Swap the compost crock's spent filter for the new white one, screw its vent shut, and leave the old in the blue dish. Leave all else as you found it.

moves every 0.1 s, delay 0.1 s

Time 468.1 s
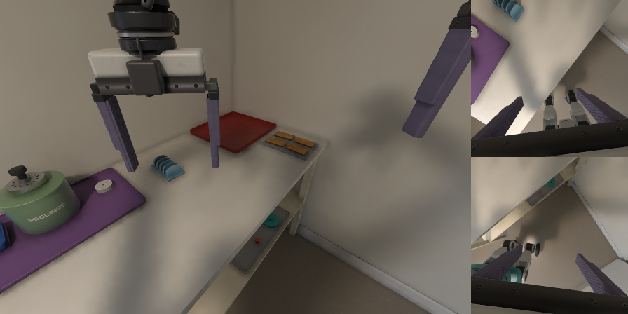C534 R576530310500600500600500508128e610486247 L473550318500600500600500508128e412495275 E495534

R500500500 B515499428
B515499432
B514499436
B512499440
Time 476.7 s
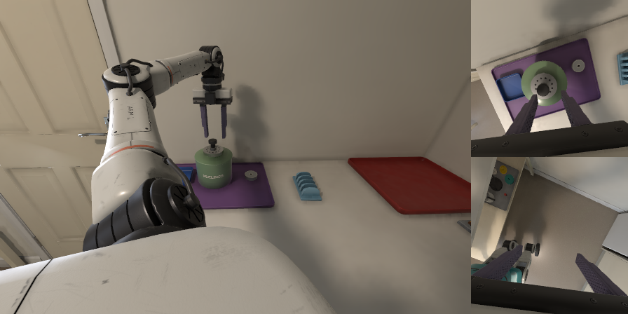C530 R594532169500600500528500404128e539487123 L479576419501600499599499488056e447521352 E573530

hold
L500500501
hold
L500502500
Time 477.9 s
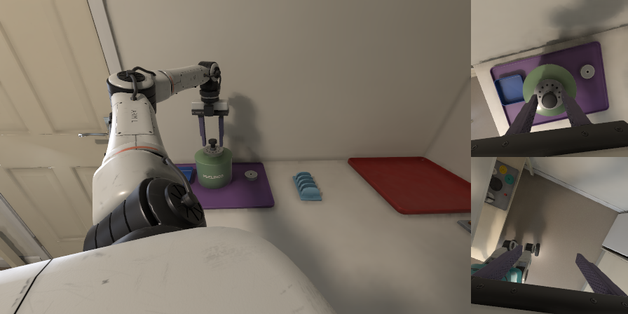C530 R594532169500600500528500404128e539487123 L477586421500600500600500493056e446524353 E573530

hold
hold
hold
hold
hold
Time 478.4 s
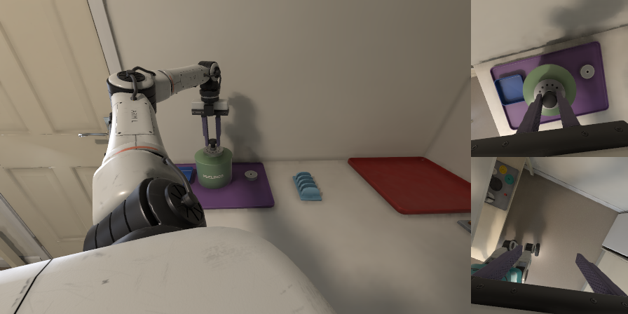C530 R594532169500600500528500404128e539487123 L477586421500600500600500493032e446524353 E573530

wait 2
L500503500
L500505500500496500500
L500505500500476500500
L500505500500456500500
L500505500499446500500
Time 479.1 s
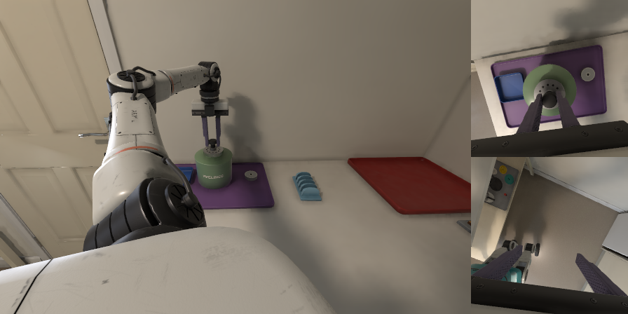C530 R594532169500600500528500404128e539487123 L477586422500600501600500508032e446523353 E573530

L500505500500444499500
L500505500500444499500e499500500
L500505500500444500500
L501505500500444500500
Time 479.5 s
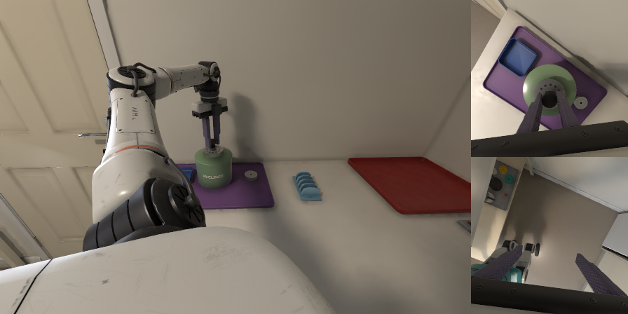C530 R594532169500600500528500404128e539487123 L477586422500600500553500585032e446522353 E573530

L501505500500444500500
L500505501500444500500
L500505501500444500500
L500505501500444500500
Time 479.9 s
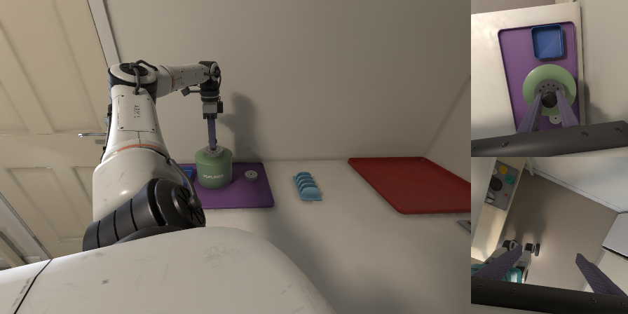C530 R594532169500600500528500404128e539487123 L477586422500600500483500599032e447520353 E573530

L500505501500444500500
L500505501500444500500
L500505501500444500500
L500505501500444500500
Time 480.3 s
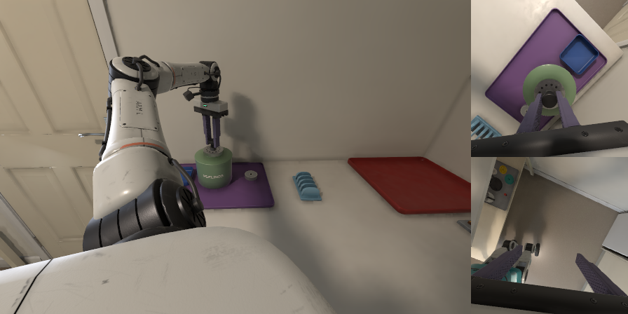C530 R594532169500600500528500404128e539487123 L477586422500600500415500553032e448517352 E573530

L500505501500444500500
L500505501500444500500
L500505501500444500500e503496499
L500505501500444500500e503496499
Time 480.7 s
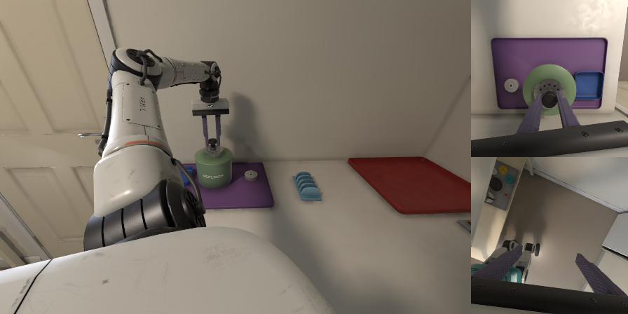C530 R594532169500600500528500404128e539487123 L477586422500600500404500473032e450514352 E573530

L500505501500444500500e504494499
L500505501500444500500e505493499
L500505501500444500500
L500505501500444500500
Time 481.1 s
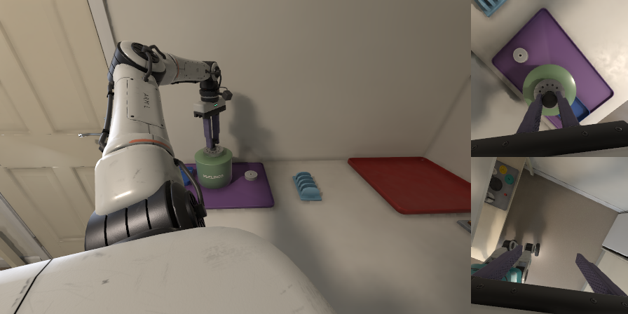C530 R594532169500600500528500404128e539487123 L477586422500600500456500410032e452511351 E573530

L500505501500444500500
L500505500500444500500
L500505500500448500510
L500505500500468501500
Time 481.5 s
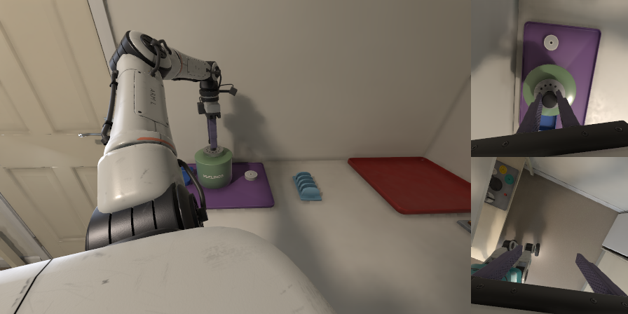C530 R594532169500600500528500404128e539487123 L477586422500600500537500407032e456507351 E573530

L500505500500488501500
hold
L500502501500500500500
L499499500
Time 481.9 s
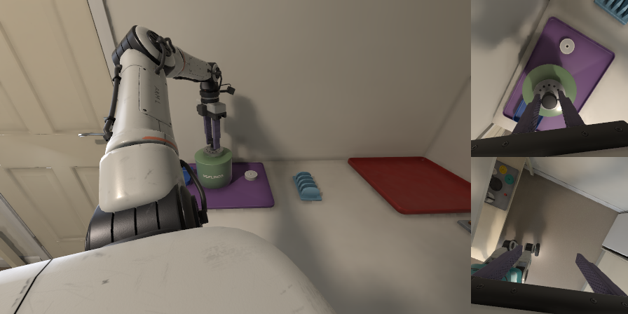C530 R594532169500600500528500404128e539487123 L477587421500600500562500422042e457506350 E573530

hold
hold
hold
L500500500500523500500
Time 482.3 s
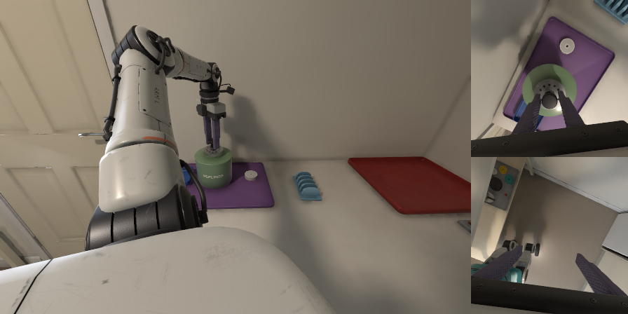C530 R594532169500600500528500404128e539487123 L477587421500600500562500422042e457506350 E573530

L500499500500546500500
L501499500500555500500
L500499500500555500500
L500498500500555500500
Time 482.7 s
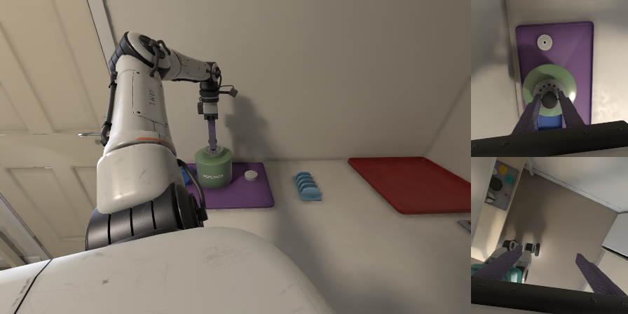C530 R594532169500600500528500404128e539487123 L477587421500600500502500400042e455508350 E573530

L500498500500555500500
L500499500500556500500
L500500500500556500500
L500500500500555500500
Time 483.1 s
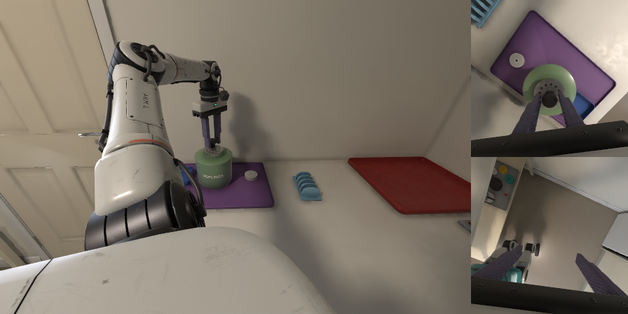C530 R594532169500600500528500404128e539487123 L477586421500600500427500432042e452511351 E573530

L500500500500555500500
L500500500500555500500
L500501500500555500500
L500500501500555500500e495510501
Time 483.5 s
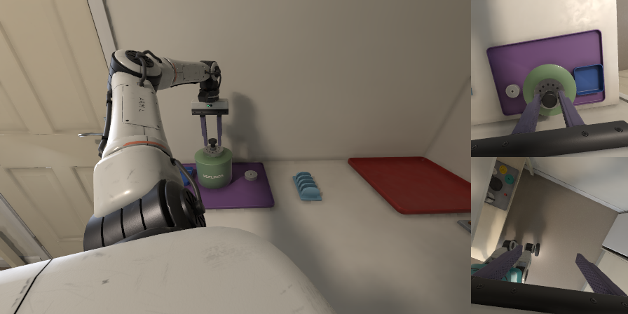C530 R594532169500600500528500404128e539487123 L477586421500600500400500509042e450515352 E573530

L500500500500555500500
L500500500500555500500
L500500500500556500500
L500500500500556500500
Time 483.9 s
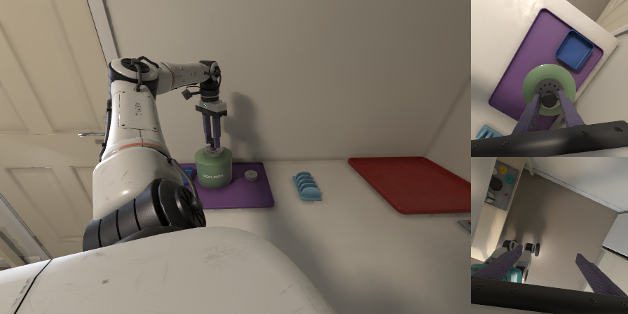C530 R594532169500600500528500404128e539487123 L477586421500600500440500580042e448518352 E573530

L500501500500555500500
L500501500500555500500
L500500500500555500500
L500500499500555500500
